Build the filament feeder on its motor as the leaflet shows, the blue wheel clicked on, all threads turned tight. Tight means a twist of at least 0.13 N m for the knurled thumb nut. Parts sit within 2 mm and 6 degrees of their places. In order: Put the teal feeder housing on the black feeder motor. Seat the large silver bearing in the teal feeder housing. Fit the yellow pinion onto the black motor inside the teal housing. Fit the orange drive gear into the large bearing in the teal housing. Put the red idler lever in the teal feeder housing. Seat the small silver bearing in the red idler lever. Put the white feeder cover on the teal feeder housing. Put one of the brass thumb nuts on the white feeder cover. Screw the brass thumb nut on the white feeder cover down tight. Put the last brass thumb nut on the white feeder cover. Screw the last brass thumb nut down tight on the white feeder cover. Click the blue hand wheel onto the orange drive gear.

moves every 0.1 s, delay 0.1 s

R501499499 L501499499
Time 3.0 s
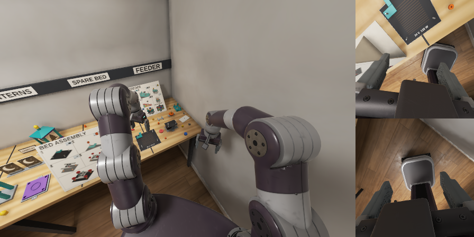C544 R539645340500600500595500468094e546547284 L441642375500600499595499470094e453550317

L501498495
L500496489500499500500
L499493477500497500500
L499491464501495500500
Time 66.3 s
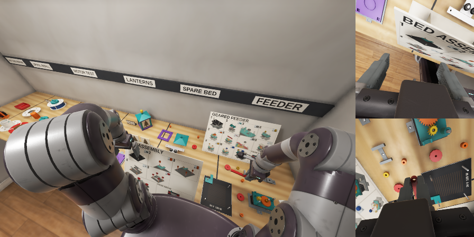C544 R597666306499600501455500411012e576550274 L438632326500600500600500491094e461536274

R543499465499493499500
R540501467499493499500
R530506475499495499500
R519510484499497499500
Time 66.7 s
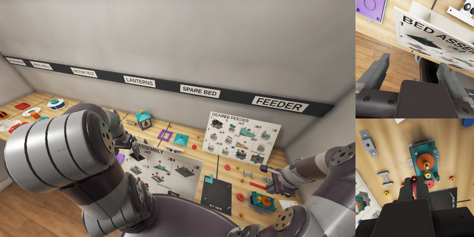C544 R615666292499600501464500407012e585551268 L438632326500600500600500491094e461536274

R510512492
R503512498
R500508500
R499503500
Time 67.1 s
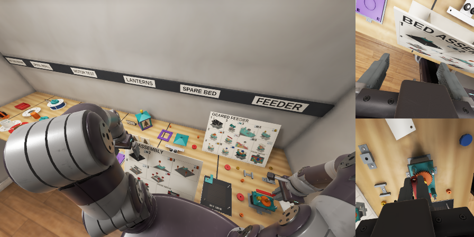C544 R618671289500600500466500406012e589554269 L438632326500600500600500491094e461536274

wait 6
R499500500
hold
hold
hold
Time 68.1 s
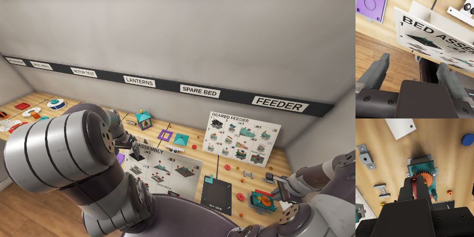C544 R618672289500600500466500406012e589554269 L438632326500600500600500491094e461536274

R500502500
R500505500
R499506499500499499500
R499506499
R500505500500500500500
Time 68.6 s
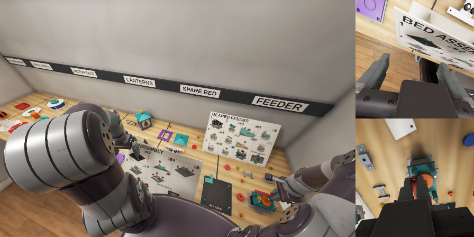C544 R618674289501600500467500406012e590556270 L438632326500600500600500491094e461536274

R500504500
hold
hold
hold
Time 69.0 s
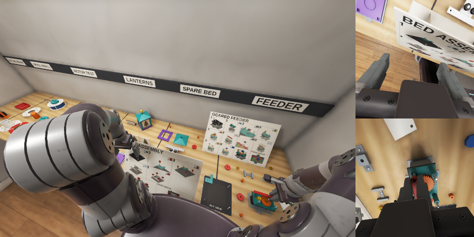C544 R618676289500600499467500406012e591556271 L438632326500600500600500491094e461536274

R500505499
R500511499
R500511500
R500508500
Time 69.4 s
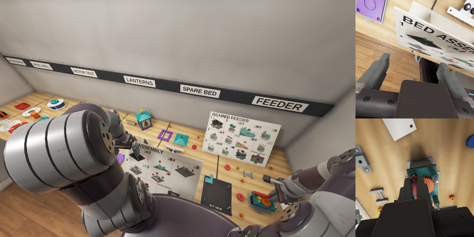C544 R618679289500600499467499406012e593559272 L438632326500600501600500491094e461536274

hold
hold
R499500500
hold
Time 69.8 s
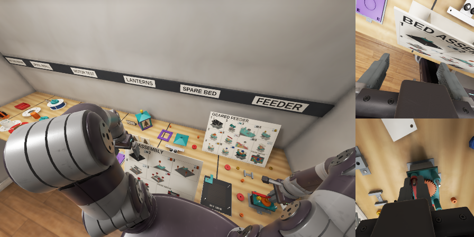C544 R618681289501600499467500406012e593560273 L438632326500600501600500491094e461536274

R499500500500500500510
R499500499500500500505
hold
R500499500
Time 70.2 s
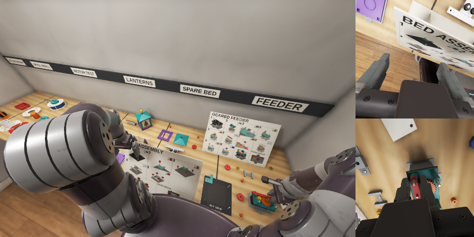C544 R618681289501600499467500406022e593560273 L438632326500600500600500491094e461536274

R500499500
hold
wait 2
R500498499
R500493499
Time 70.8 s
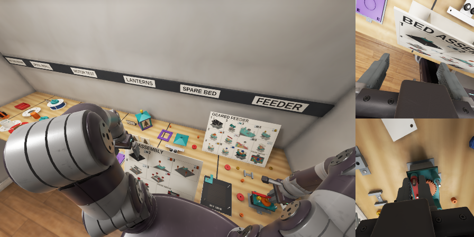C544 R618681289501600499467500406017e593560272 L438632326500600500600500491094e461536274

R499487500
R499480500
R500474500
R503475499
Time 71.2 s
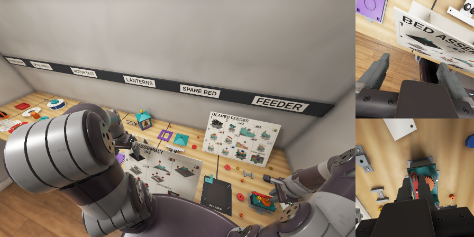C544 R618674289501600500467500406017e589554269 L438632326500600500600500491094e461536274

R508480500
R520489503499500499500
R534498506499499497500
R544508507499499497500
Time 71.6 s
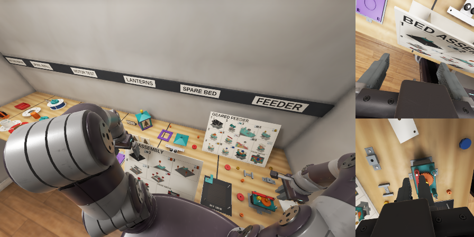C544 R625667290502600499467500406017e591554269 L438632326500600501600500491094e462536274

R550516508499500496500
R549523509499500495500
R547526510499499495500
R541527509499499496500
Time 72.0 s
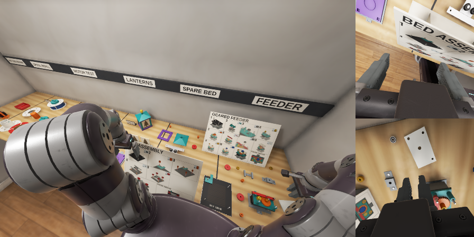C544 R646675293507600497468500405017e604567273 L438632326500600501600500491094e461536274

R535526508500500496500
R525519506500500496500
R515511503
R506504501
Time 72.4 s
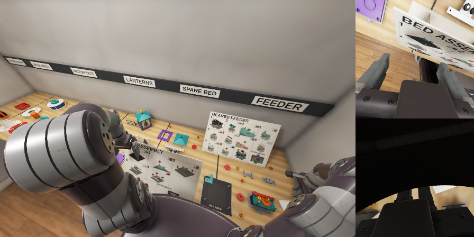C544 R659685296510599496468499405017e611578276 L437632326500600501600500491094e461536274

hold
R499499500
hold
R500500500500499500512
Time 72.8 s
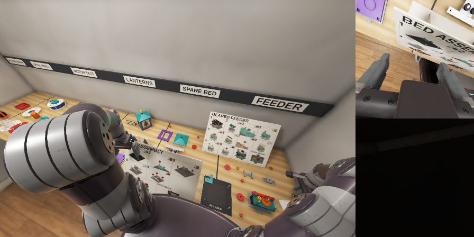C544 R661686296511599496468500405017e611578276 L438632326500600500600500491094e461536274

R500505499
R500511499
R500517499
R500521499
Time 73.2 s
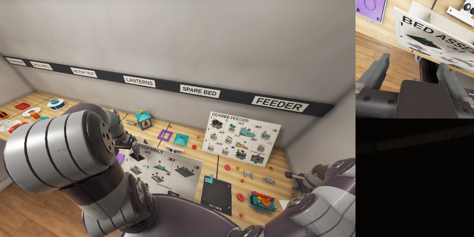C544 R661690296511599496469500405029e613582277 L438632326500600500600500491094e461536274

R500517499
R500511499
R499505499
hold
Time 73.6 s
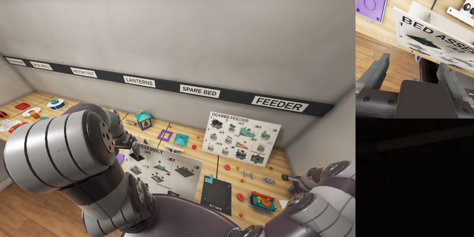C544 R661697296511599496469500405029e614586277 L438632326500600500600500491094e461536274

hold
R499499500500500500471
hold
hold
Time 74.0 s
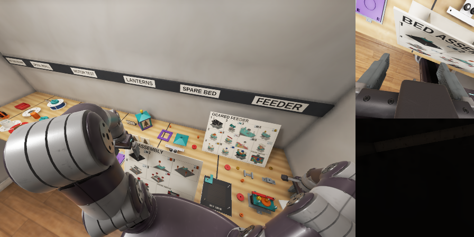C544 R661697296511599496469500405015e615586277 L438632326500600500600500491094e461536274

hold
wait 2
R499492499
R498485499500501500500
R495479499500504500500
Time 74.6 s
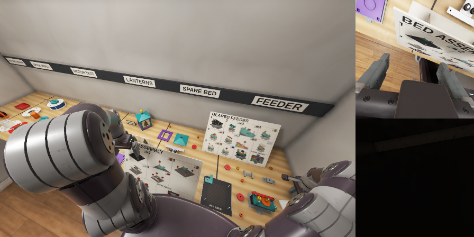C544 R661694296511599496468500405015e613584277 L438632326500600500600500491094e461536274

R490475500500508500500
R481473500501517501500
R472472500502527501500
R467472499501532502500
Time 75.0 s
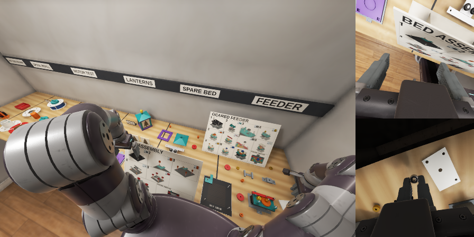C544 R653683296510599495445501416015e607573276 L438632326500600500600500491094e461536274

R465472498501534502500
R465473498501535502500
R465475497500535502500
R463479496499536502500
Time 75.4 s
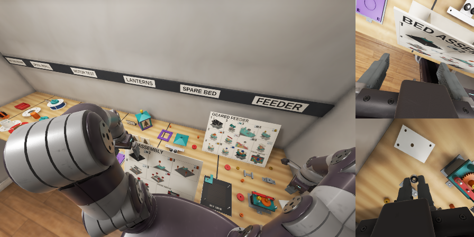C544 R639671296505600493410501455015e597561274 L438632326500600500600500491094e461536274

R461482495499537502500
R460486494499537501500e480481496 Le500501500
R460491494498535500500
R465497494498530500500
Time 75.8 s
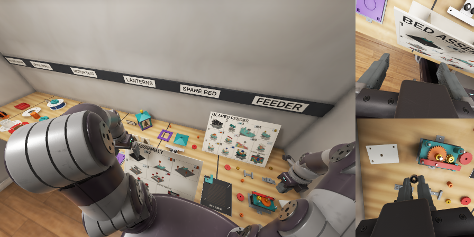C544 R621665294499599490400500509015e587553273 L438632326500600500600500491094e461536274

R472503495499524500500
R483511497499515501500
R493517499500506501500
R498518500500502500500
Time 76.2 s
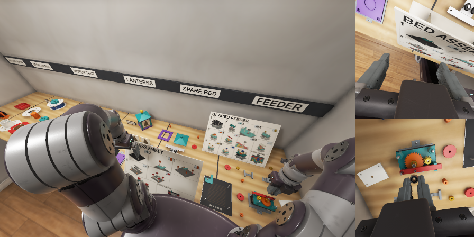C544 R613669293496599489405500533015e586554274 L438632326500600501600500491094e462536274

R499514499
R500508499
hold
hold
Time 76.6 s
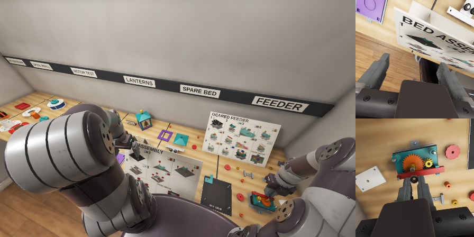C544 R613674293496599489406500533015e588557276 L438632326500600500600500491094e461536274

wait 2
R499502500
R499505500501500500500
R499506499
R499506499
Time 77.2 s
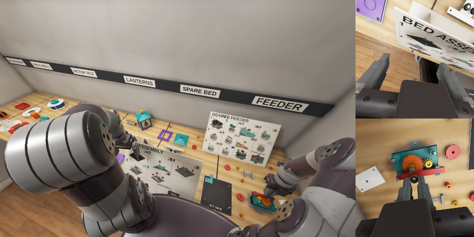C544 R613675293496599489406500533015e589558276 L438632326500600500600500491094e461536274

R500505500
R500503500
R500502499
hold
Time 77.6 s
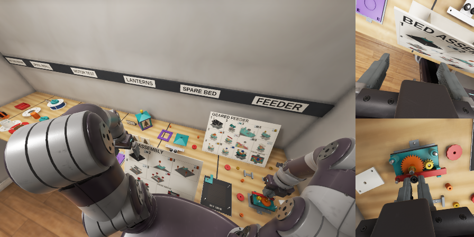C544 R613677293496599489406500533015e590559277 L438632326500600501600500491094e462536274

hold
R500502500500500500510
R500502500500500500506
hold
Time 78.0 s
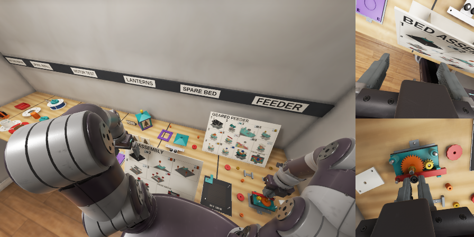C544 R613677293496599489406500533023e590559277 L438632326500600500600500491094e461536274

hold
R499498499
R499495499
R499492499
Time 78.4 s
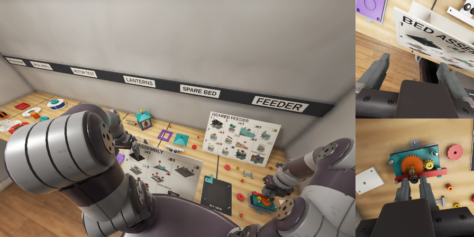C544 R613677293496599489406500533021e589559277 L438632326500600500600500491094e461536274

R499493499502500499500
R499496498503500499500
R499498498503500499500
R500499498504500499500
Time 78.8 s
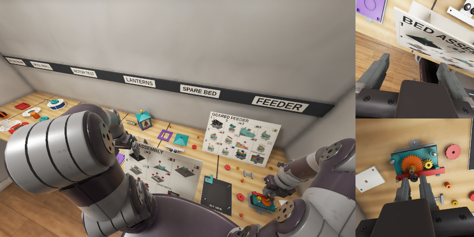C544 R613675292497600492406500533021e588556275 L438632326500600500600500491094e461536274

R499499498504500499500
R499499498504500499500
R499499499503500499500
R499499498503500499500
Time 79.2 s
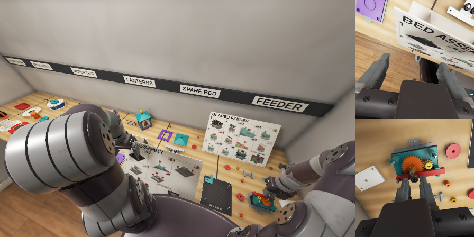C544 R613675292499600498406500533021e587555272 L438632326500600500600500491094e461536274

R500499499502500499500
hold
hold
R499500500500500500487
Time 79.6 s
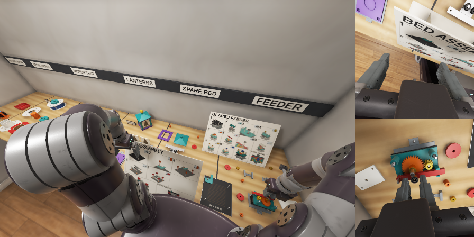C544 R613675292500600500406500533021e587555272 L438632326500600500600500491094e461536274

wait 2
R500499499
hold
R500500500
R500501500
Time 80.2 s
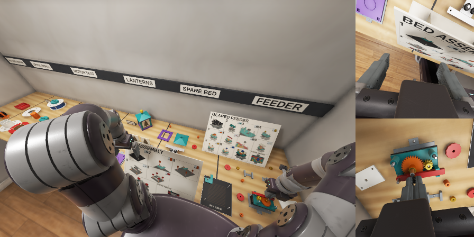C544 R613675292500600500406500533006e587555272 L438632326500600500600500491094e461536274

R499502500
R499502500
R500502499
R500503499
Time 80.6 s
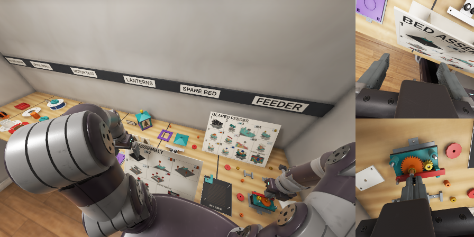C544 R613676292500600500406500533006e588556272 L438632326500600501600500491094e461536274

hold
R500506499
R500509499
R500511499
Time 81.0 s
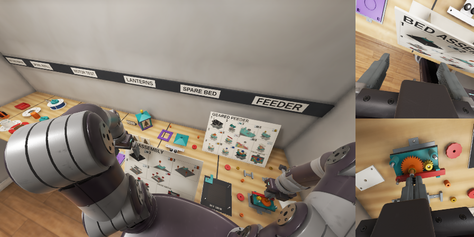C544 R613676292501600500406500533006e588556273 L438632326500600501600500491094e462536274

R500515499
R500515499
hold
hold
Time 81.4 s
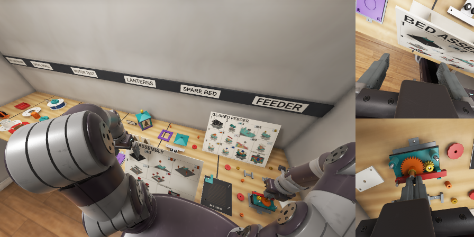C544 R614677292501600500406501533006e590557274 L438632326500600501600500491094e462536274

R499504499
R499496499
R499483499
R500472499500499500500
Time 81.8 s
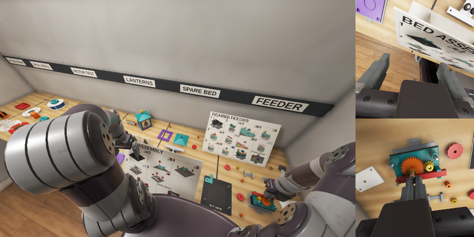C544 R612674291500600500406500533006e586554271 L437632326500600500600500491094e461536273

R505475497500494500500
R512484495500487500500
R523492493500476500500
R532498491499466500500
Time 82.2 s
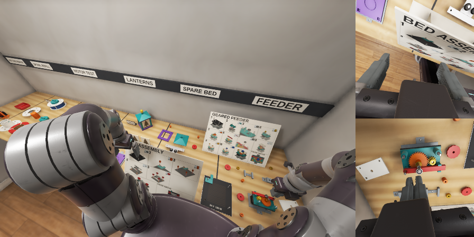C544 R619666290500600500401500512006e586551267 L438632326500600501600500491094e462536274

R535504490499460500500
R534509490500457500500
R531515492500456500500
R528520494500456499500
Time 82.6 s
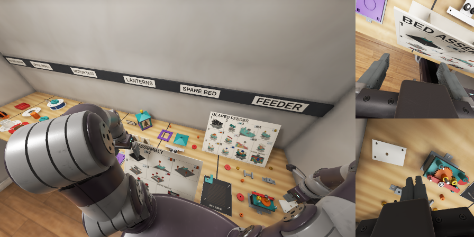C544 R633671286499600500413499450006e596557267 L438632326500600501600500491094e461536274

R526523495500456499500
R525524495500456499500
R524524496500458499500
R521521496500462499500
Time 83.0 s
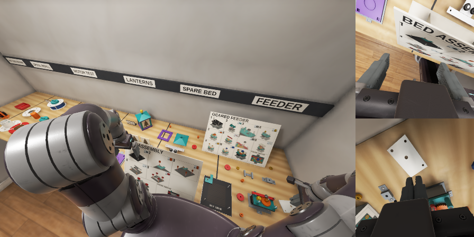C544 R644681283499600500463500407006e606567267 L438632326500600501600500491094e461536274

R515515497500472499500
R509509499500483499500
R504503500500492499500
hold
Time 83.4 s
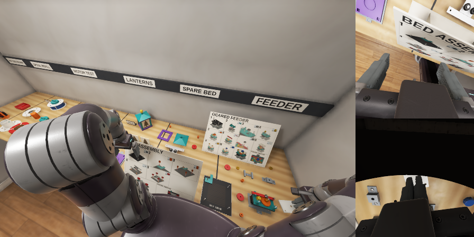C544 R649686283500600500492500400006e610572267 L438632326500600501600500491094e461536274

R499499499
hold
R499500500500500500540
R499504500500500500540
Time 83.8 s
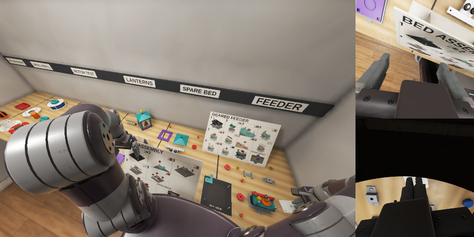C544 R649686282500600500492500400010e610572267 L438632326500600501600500491094e461536274

R499508500500500500540
R500511500500500500532
R499513500
R499514499
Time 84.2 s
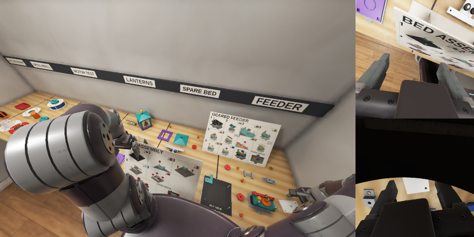C544 R649691283500600500492500400073e612576268 L438632326500600501600500491094e461536274

R499513499500501500500
R499511500
R498509500
R499504500
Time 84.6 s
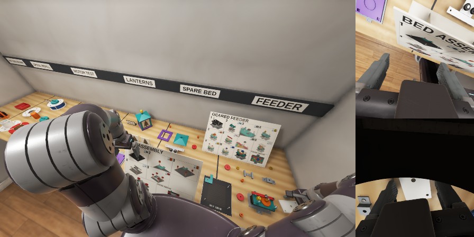C544 R649697282500600500491500400073e614580269 L438632326500600501600500491094e461536274

hold
R499499499
hold
hold
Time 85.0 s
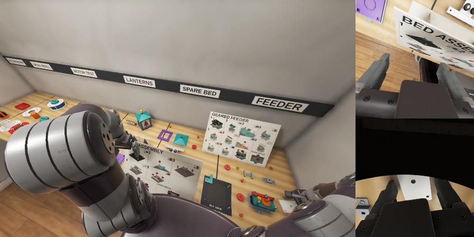C544 R649697282500600500491500400073e614580269 L438632326500600500600500491094e461536274

hold
R500499500500500499460
R500499500500500500460
R499499500500500500460
R499499499500500500490
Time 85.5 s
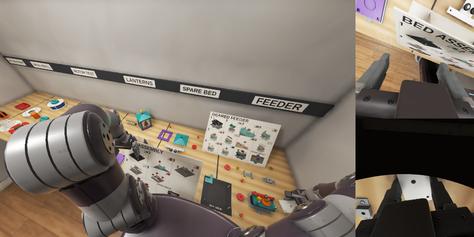C544 R649697282500600500491500400055e614580269 L438632326500600500600500491094e461536274

R499499499500500500490
R499499500500500500490
hold
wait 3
R500493499
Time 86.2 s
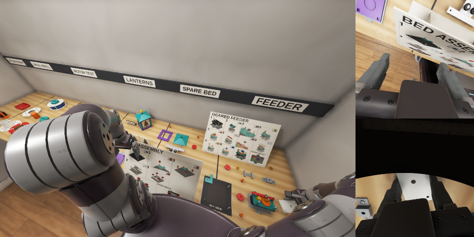C544 R649697282500600500491500400055e614580269 L438632326500600500600500491094e461536274

R499485499
R497473500
R494463501500501500500
R487456502499504500500
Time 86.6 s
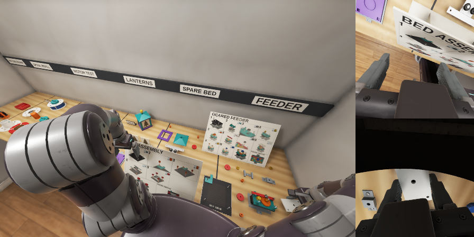C544 R648686283501600500490500400055e609572267 L438632326500600500600500491094e461536274

R480453503499507500500
R474456505500508501500
R470464505500508501500
R466479504500507501500
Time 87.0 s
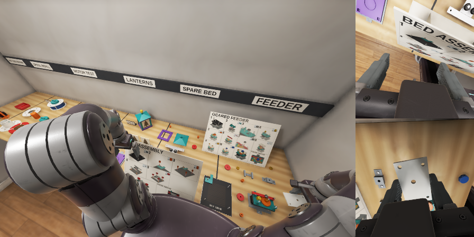C544 R638668285501600500479500402055e597557266 L438632326500600500600500491094e461536274

R461491503500506501500
R454497502500506501500
R450499502500506501500
R456503501501504501500
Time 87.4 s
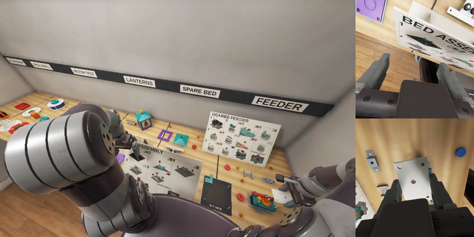C544 R619666286501600499470500405055e585550265 L438632326500600500600500491094e461536274

R466507500501503501500
R481509500
R494509501500501500500
R498507500
